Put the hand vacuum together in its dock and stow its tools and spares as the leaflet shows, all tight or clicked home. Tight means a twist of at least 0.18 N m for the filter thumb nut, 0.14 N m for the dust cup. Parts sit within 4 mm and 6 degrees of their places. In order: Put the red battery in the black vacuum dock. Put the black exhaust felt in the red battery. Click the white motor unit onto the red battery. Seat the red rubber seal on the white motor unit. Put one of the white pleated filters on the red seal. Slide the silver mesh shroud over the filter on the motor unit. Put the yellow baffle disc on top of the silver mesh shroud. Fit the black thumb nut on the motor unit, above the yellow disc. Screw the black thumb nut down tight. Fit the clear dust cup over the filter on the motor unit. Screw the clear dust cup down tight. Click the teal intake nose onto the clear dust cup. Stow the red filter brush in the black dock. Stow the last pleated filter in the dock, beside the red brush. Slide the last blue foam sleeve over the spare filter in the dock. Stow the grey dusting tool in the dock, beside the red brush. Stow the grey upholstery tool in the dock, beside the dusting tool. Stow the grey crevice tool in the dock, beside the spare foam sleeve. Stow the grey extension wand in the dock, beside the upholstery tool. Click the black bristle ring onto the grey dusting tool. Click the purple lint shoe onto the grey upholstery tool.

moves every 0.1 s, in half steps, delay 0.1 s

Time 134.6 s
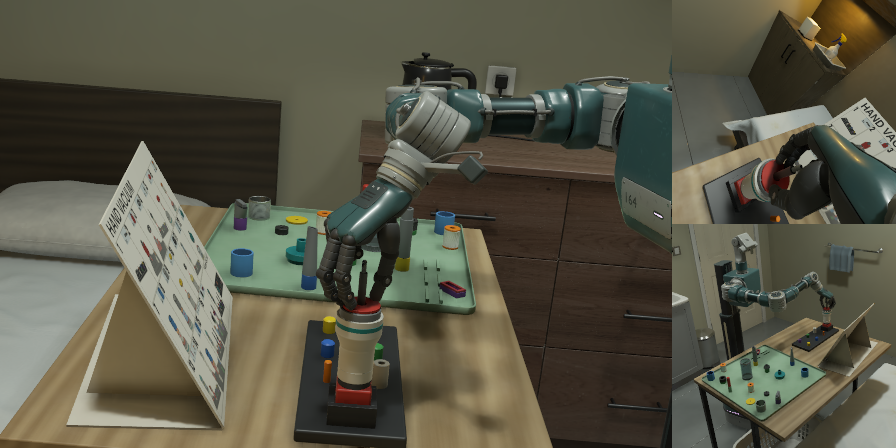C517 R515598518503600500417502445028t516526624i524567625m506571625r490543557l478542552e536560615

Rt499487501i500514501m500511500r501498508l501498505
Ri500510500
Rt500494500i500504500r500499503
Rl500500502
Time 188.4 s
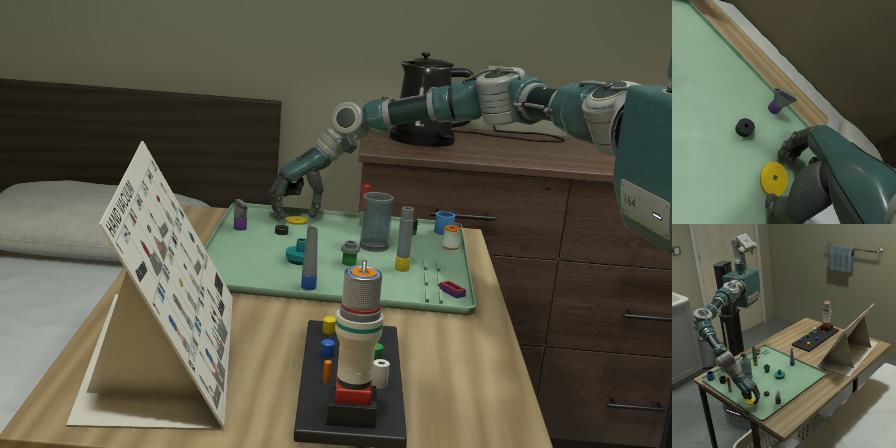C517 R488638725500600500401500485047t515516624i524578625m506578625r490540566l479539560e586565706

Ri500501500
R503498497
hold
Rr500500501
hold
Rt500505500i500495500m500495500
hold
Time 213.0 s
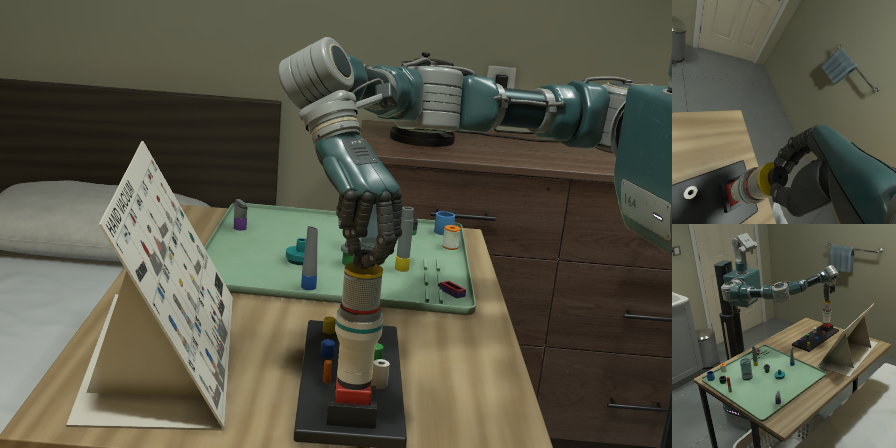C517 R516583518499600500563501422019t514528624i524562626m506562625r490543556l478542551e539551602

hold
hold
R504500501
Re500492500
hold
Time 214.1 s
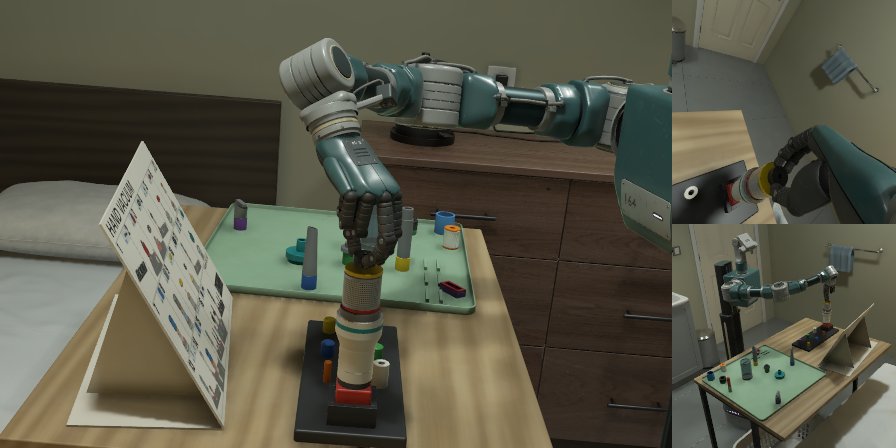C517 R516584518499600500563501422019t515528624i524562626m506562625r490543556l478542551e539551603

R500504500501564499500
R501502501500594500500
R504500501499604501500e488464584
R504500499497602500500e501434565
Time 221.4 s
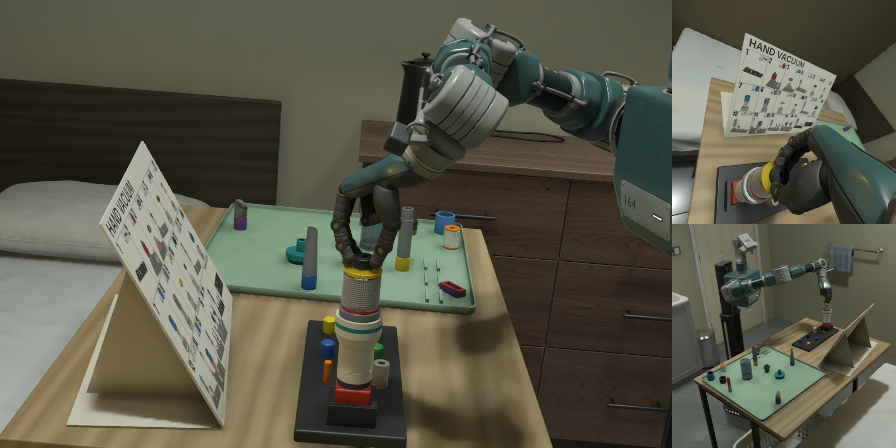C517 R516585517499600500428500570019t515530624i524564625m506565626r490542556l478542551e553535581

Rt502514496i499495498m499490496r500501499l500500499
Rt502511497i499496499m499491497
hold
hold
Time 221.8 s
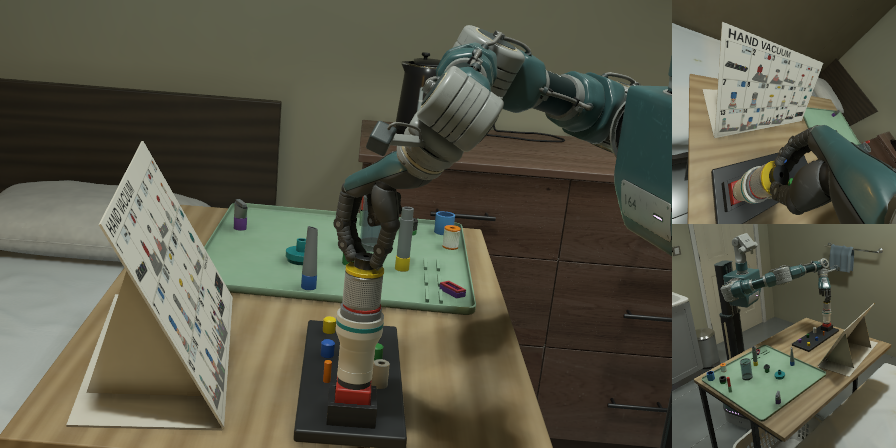C517 R516585518500600500430500572020t515530624i524564625m506565626r490543556l478542551e554535580

R503498500t501509497i499496499m500493497
R503498500500492500500t500504499i500499499m500498499
R501498501500460500500t499500500i500501500m500501500
R503498503500424500500t500499500m500502500e457494573
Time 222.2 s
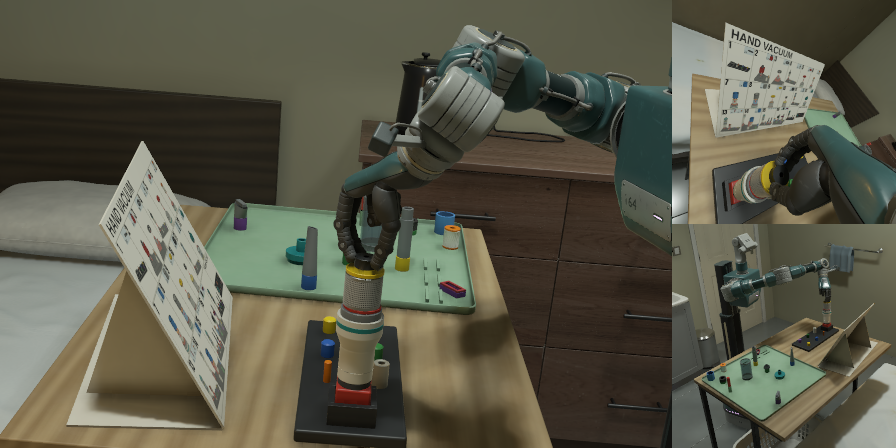C517 R516585517500600500424500565022t516529624i524565625m506566626r490543555l478542551e552535583

R501498504500400500500t500498500i500502500m500502500e446504595
R503500503500394500500t500498500i500502500m500502500
R501498501500394500500t500495500i500504500m500504500r500500501l500500501
R503500500499396499500i500504500r500499504l500499503
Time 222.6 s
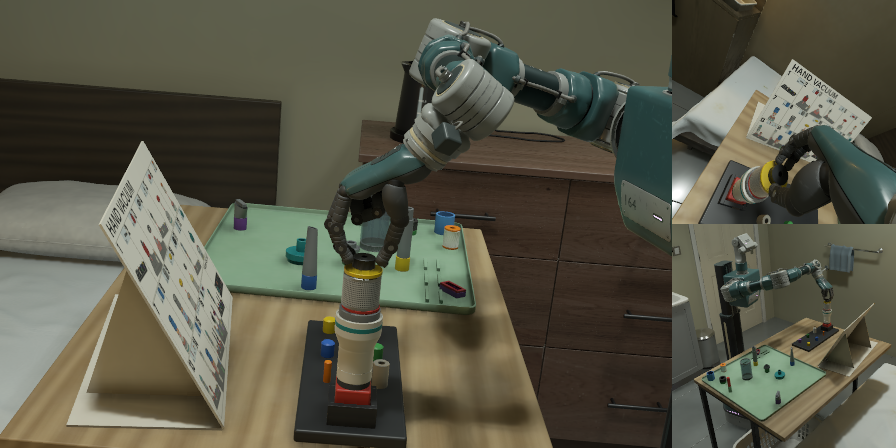C517 R516585518500600501400500500027t516526624i524568625m506569626r490543556l478542551e543535601

R501500501499396499500t499497500i500502500r500497505l501497504e469522592
R501500501497394500500r500498506l500499504
R501500501499394501500l500500502
R501502501500396500500l501500502e485542555
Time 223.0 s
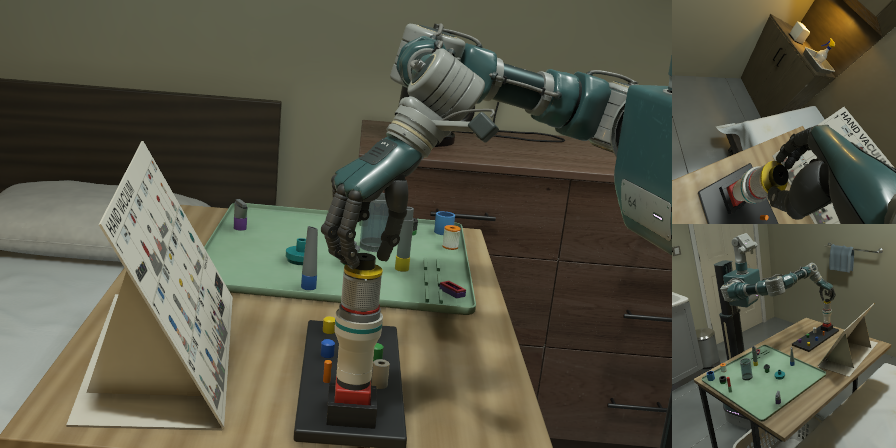C517 R516584518500600501425500433033t515523624i524570625m506571626r490540562l478540555e537541618

R500502500500398500500m501500499r500500502l501500502
R501500499499398499500r500500502
R500500497499398499500r500500502l500500502
R501502499499400499500r500500502
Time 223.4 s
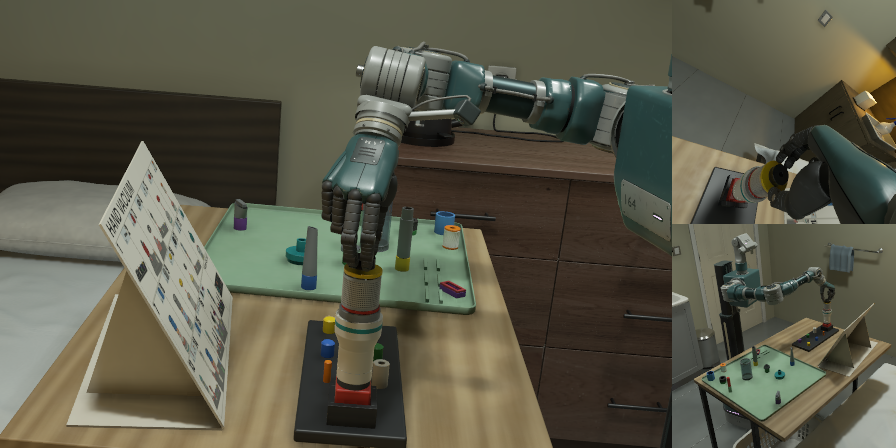C517 R516584518500600500478500403033t515523624i524570625m507571625r490540564l479540557e536547622

R501502499500398500500l500500502e505528435
R504502499500396500500l500500501
R503500497500402500500
R504504499500412500500e531476394
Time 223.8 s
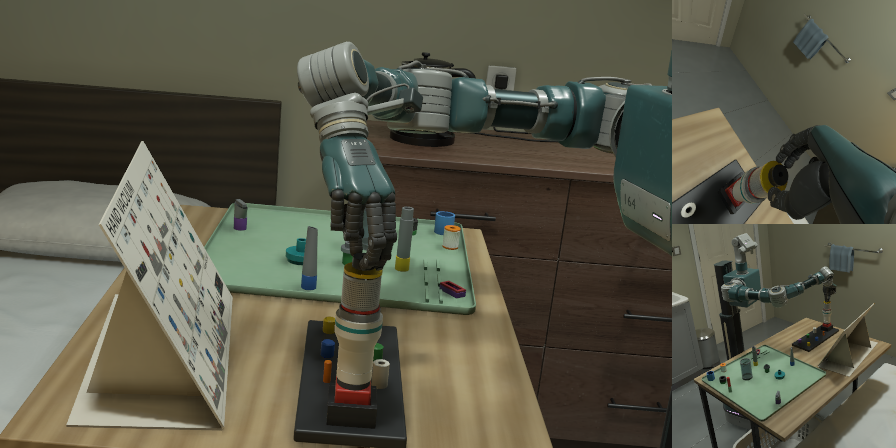C517 R516585518500600500553499415033t515523624i524570625m507571625r490540566l478540559e538554606

R504500499501426501500e541458395
R503496500500458503500
R504498501501488501500
Re503494500
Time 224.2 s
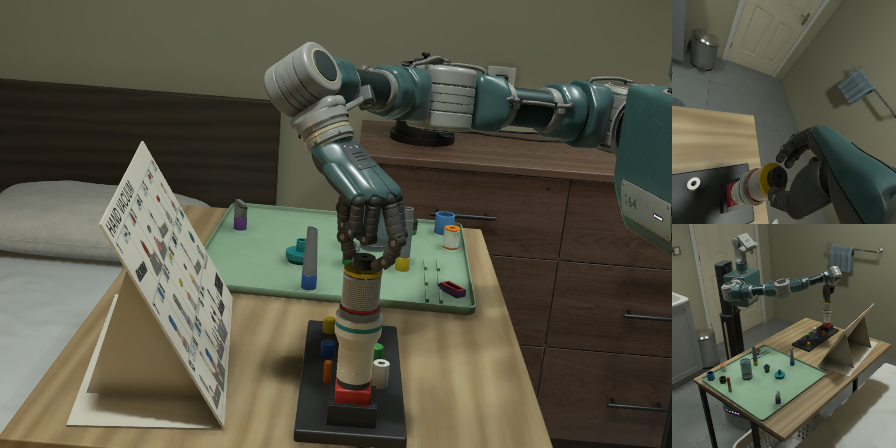C517 R516584517500600500577500436033t515523624i524570625m507571625r490540566l478540559e543549594

R503500503
hold
hold
Rt500501500
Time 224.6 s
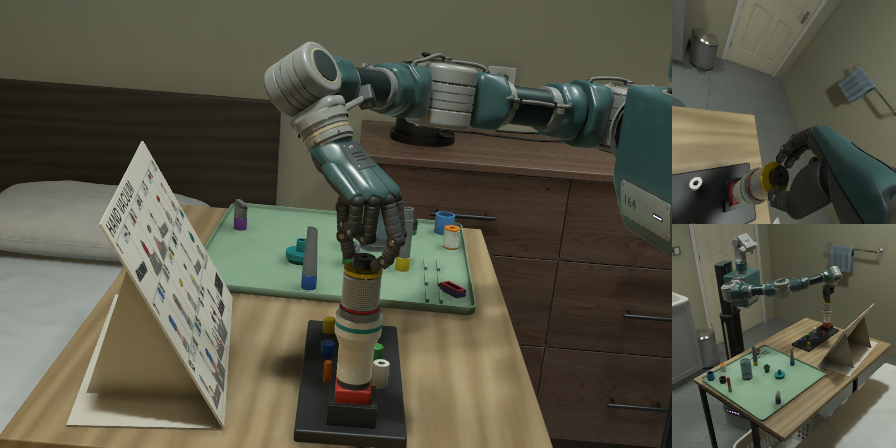C517 R516585518500600500577500436033t515523624i524570625m507571625r490540566l478540559e543548594

Rt500506500i500495500m500496500
R503500500500502500500
Rt500505500i500495500m500496500
R503500500500508500500t500499500i500495500m500496500
R503500500500534500500t500499500i500495500m500496501
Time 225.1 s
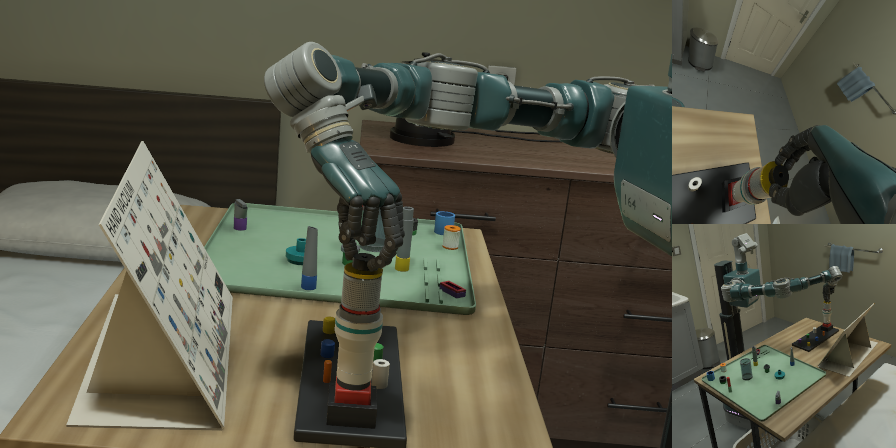C517 R516585518500600500576500435023t515528625i524565625m507566625r490540566l478540559e542548595

R503500503499566501500i500495500m500496501
R501498504499588501500i500501500m500495500e470484614
R503498503499602501500t501508498i499498499m499497498
R503498500499606499500t501514497i499495499m499494497r500500497l501500498e497436581
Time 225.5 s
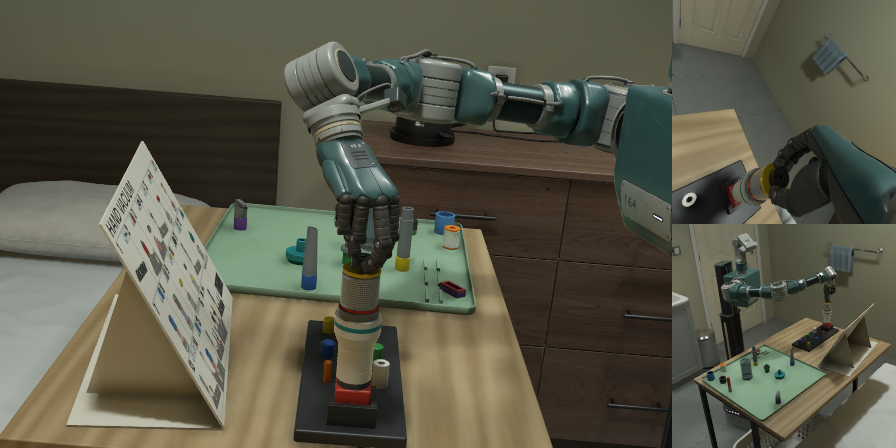C517 R516585518500600501540501408023t515525625i524562626m507564626r490540566l478540559e537545614

R504498499497602500500t502520494i499491497m499492496
R504496499497596500500t502518495m500491496r500500497l501500497
R506496497499592501500t502518495i499491497m500490496r500500497e531406500
R504496496500590500500r500500497l500500498
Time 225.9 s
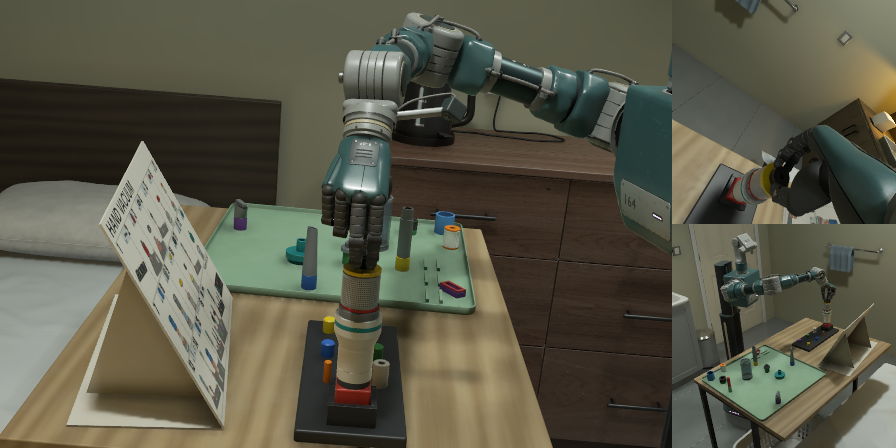C517 R516585518500600501480500402019t515528624i524561625m506564625r490540563l479540557e539533622

R504496496500592500500r500500497l500500498e549408453
R504496496499598499500
R504496499500604500500r500501497l500501498
R503496497500612500500e532488416
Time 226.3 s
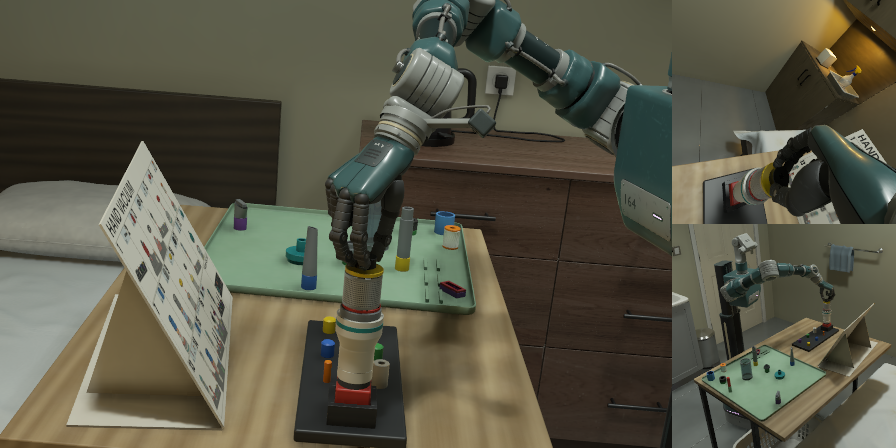C517 R516585518500600500425501433019t515528624i525560625m507564625r490540560l479540554e548515614

R503496497500616500500e507534415
R503498497500620500500r499501498l500501498e489576414
R501498499500620500500e489598408
R503498500501620499500e499612401
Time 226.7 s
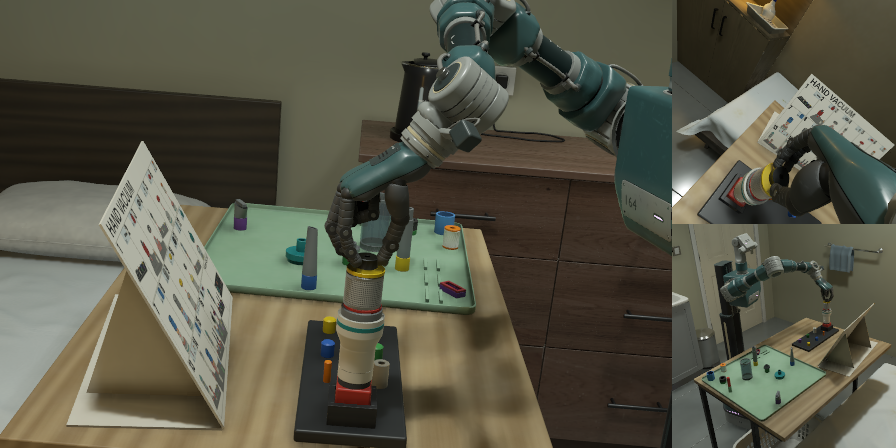C517 R516585518500600499401500515019t514528624i525560625m507564626r490541557l478541552e550524594

R504498501501616499500r500502499e519606398
R507500504503580497500
R507502504503536497500
Rt503516496i498494498m499491496
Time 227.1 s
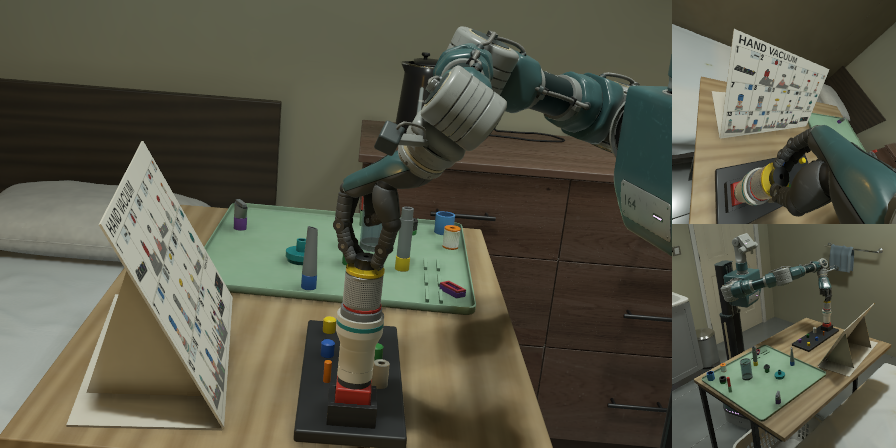C517 R516585517499600500430500571019t514528624i525560625m507564626r490543556l478542551e553537580

Rt502513497i498495499m499492497
R503498503
Ri499494498
Rt502510497i499495498m500494497
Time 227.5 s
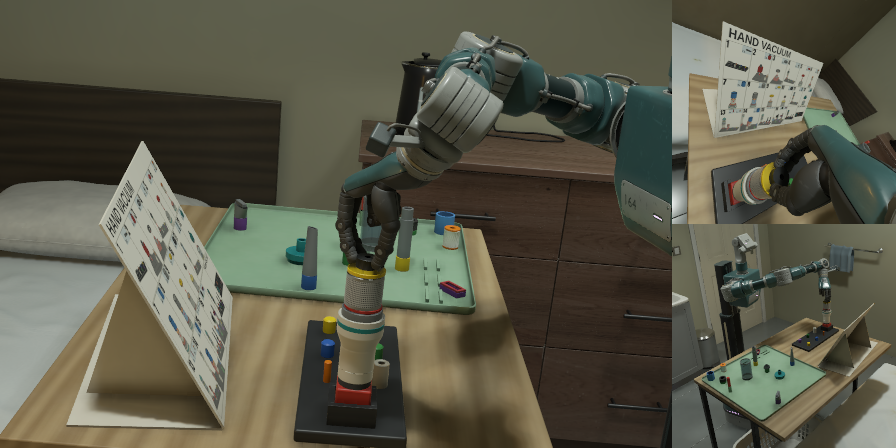C517 R516585517500600501430500572020t515528625i524560625m506564626r490543556l478542551e553537580

Rt501504499i500498499m500498499
R501498501500496500500t500499500i500501500m500501500
R501498501500464500500t500499500i500502500m500501500
R501498501499426501500t500498500i500502500m500502500
R501498504497402500500t500498500i500502500m500502500
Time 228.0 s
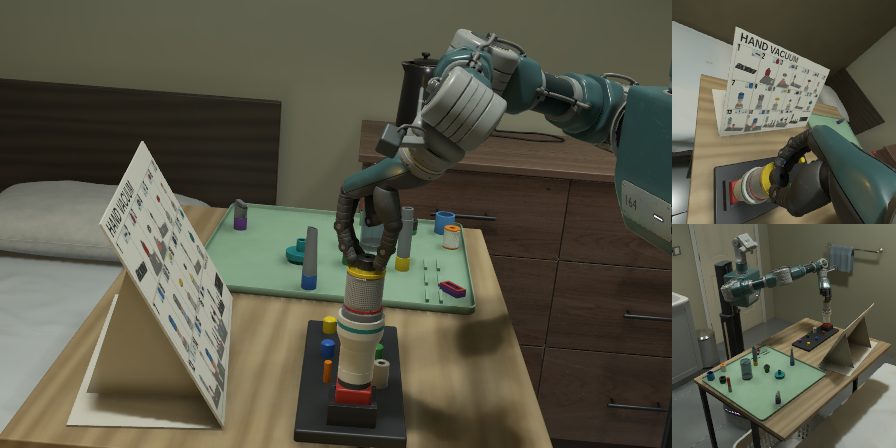C517 R516585517500600501416500554023t515526625i524563626m506566626r490543556l478542551e550536586

R504500504499394499500t500495500i500506500m500505500r500499501l500500501e450502600
R504498501500394500500t500497500i499509500r500498504
R503500500500394500500t500499500r500499503l501498505
R501498501499396501500i500503500r500499506l500499503
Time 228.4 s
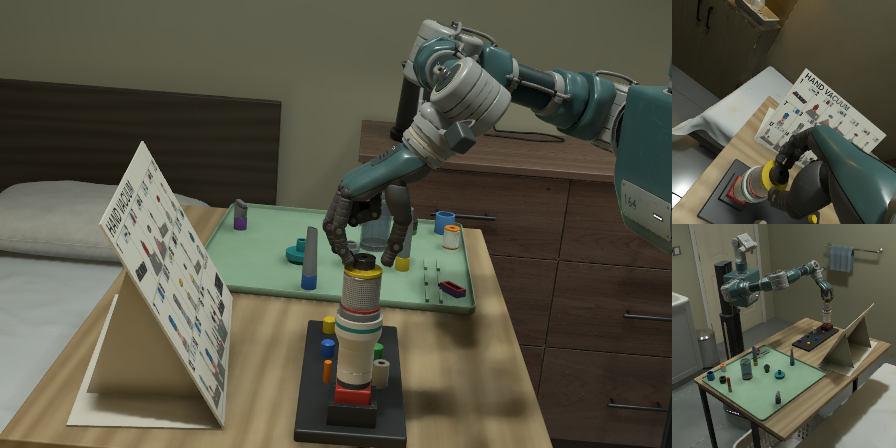C517 R516585518500600501401500484034t515522625i523572626m506570626r490541559l478541553e541536606

R501500501499394499500i500499500r500499505l501497504
R501500501500394500500r500500504l501498503
R500500500500396500500r500500502l501499503
R500500500497398500500r500500502
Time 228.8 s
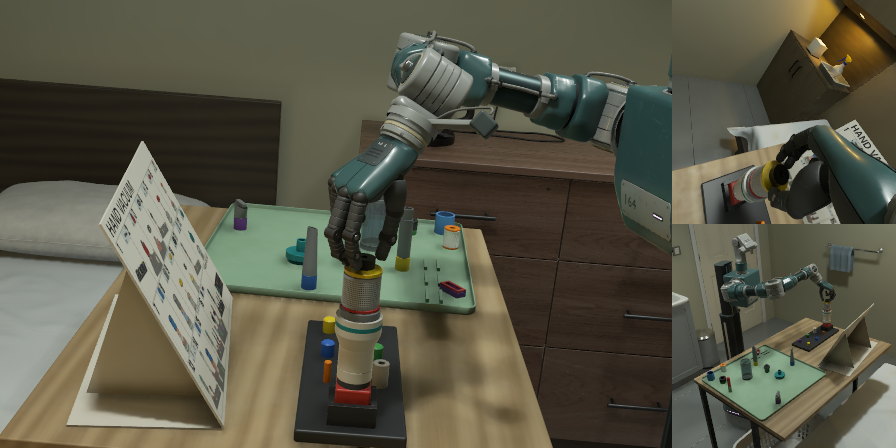C517 R516585518500600501431500428033t515523625i523571626m506571626r490541564l479538557e537542617

R499500499499398499500
R499502499499400499500r500500502l500500501
R501502499500400500500
R501502499500398500500
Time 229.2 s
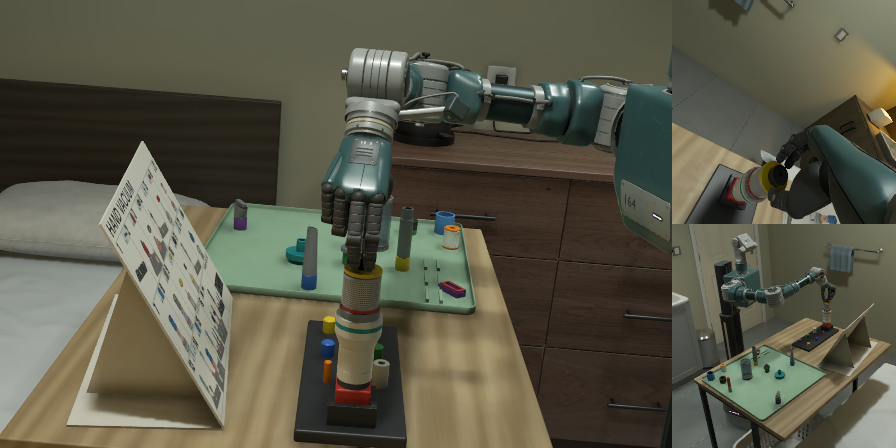C517 R516585518500600500501500400033t515523625i523571626m506571626r490541566l479538559e536554619

R503500497500394500500l500501501
R504502496500400500500
R506502497500410500500e533466401
R506500500500424500500e538446401
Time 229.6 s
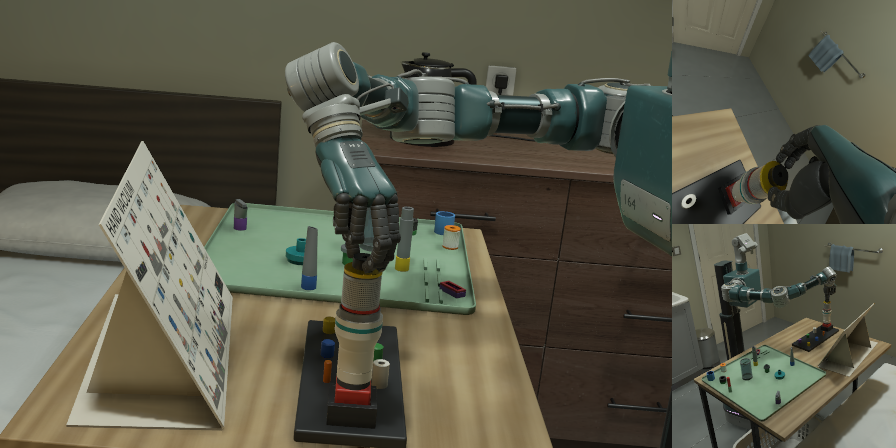C517 R516585518501600500564499423033t515523625i523571626m506571626r490541566l478539560e539555601

R501496501501456501500
R504498501501486501500
R503500503501502501500
hold
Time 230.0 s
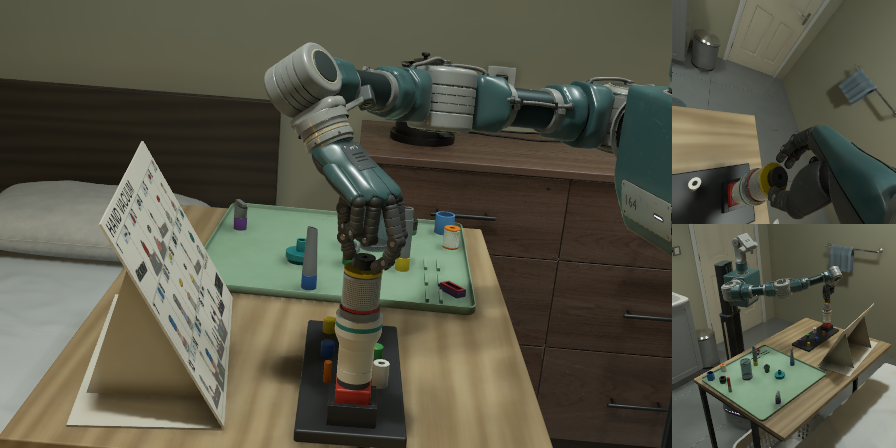C517 R516585518500600500577500436033t515523625i523571626m506571626r490541566l478539560e543549594

hold
hold
R503500500500502500500t500504500i500496500m500497500
Rt500506500i500494500m500494500
Ri500494500e503494500
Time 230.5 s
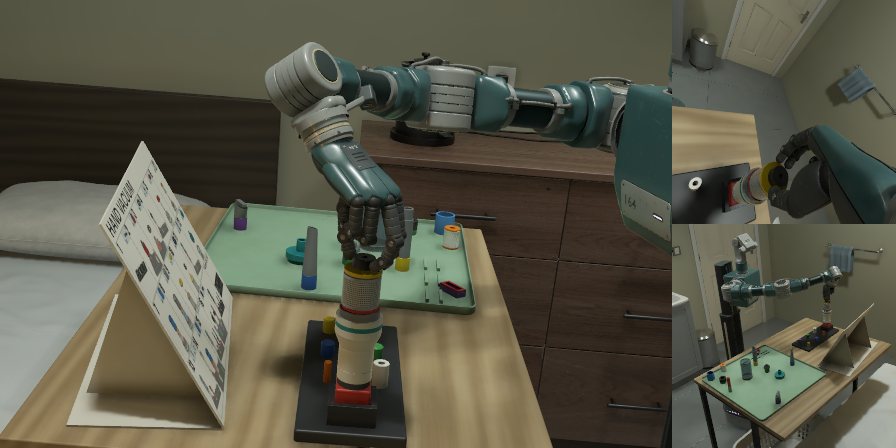C517 R516585518500600500576500435027t515526625i523567626m506568626r490541566l478539560e542550595

R503500500500506500500t500505500i500494500m500494500
R503498500500534500500t500500499i500494500m500494500
R503498500500566500500t500504499i500498499m500498499
R501498504499590501500t501512497i499497498m500496497r500500498l500500498e467488611
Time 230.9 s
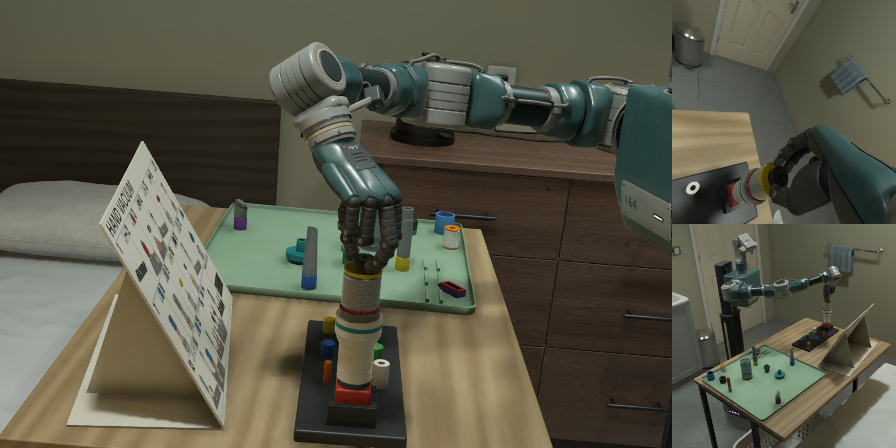C517 R516585517500600501561501421022t514526625i524562626m506563626r490541566l479539560e539549603

R503498503499602501500t502519495i499495498m500494497r500500497l501500497
R504496501497606500500t503519495i499492498m500492497e494440584
R506496497497602500500r500500497l501501497
R506496497497596500500t503516495i498490497m500490496r500500497
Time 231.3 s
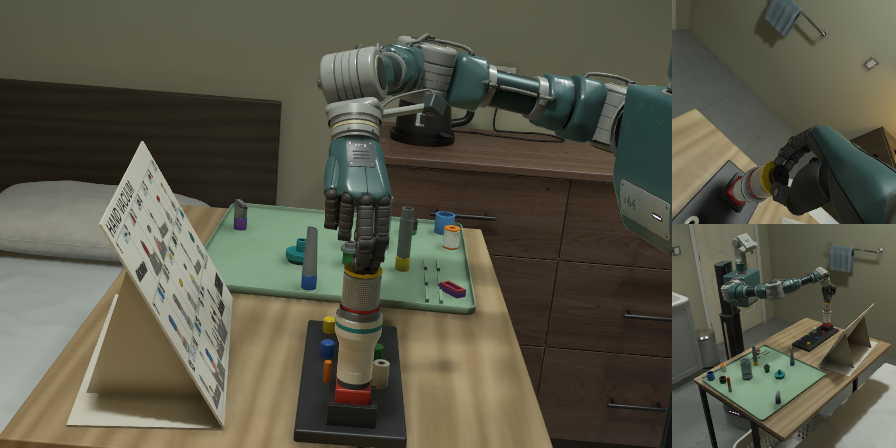C517 R516585518500600501496501400019t514530624i524564626m506565626r490541563l479540557e537539621

R504496496499592501500r500500497l500500498e528408500
R503494497500590500500r500500497l500500498
R506494497500592500500
R506496497500598500500m499491496r500501497l500501498e549424439
